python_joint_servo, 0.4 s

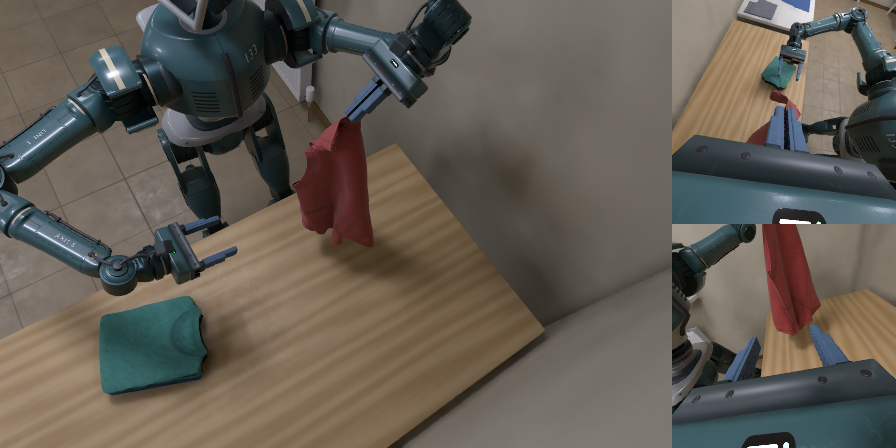R joints 102 71 -109 103 -10 58 -91, 427 -177 1123, -2 97 -26, 100 2 -1, 70. L joints 100 33 -43 79 -61 99 -23, 446 107 1376, 1 -77 -64, -100 -2 0, 3. Torso joints 431. Base. Camera 846 -243 2010, -33 29 -90, 53 85 8
right.servo_j([1.773, 1.238, -1.909, 1.804, -0.179, 1.018, -1.586])
right.gripper.move(0.070)
left.servo_j([1.747, 0.581, -0.743, 1.371, -1.058, 1.736, -0.401])
left.gripper.move(0.003)
torso.move(0.431)
base.move(0.000, 0.000, 0.000)

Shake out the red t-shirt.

right.servo_j([1.774, 1.238, -1.910, 1.804, -0.180, 1.018, -1.584])
left.gripper.move(0.001)
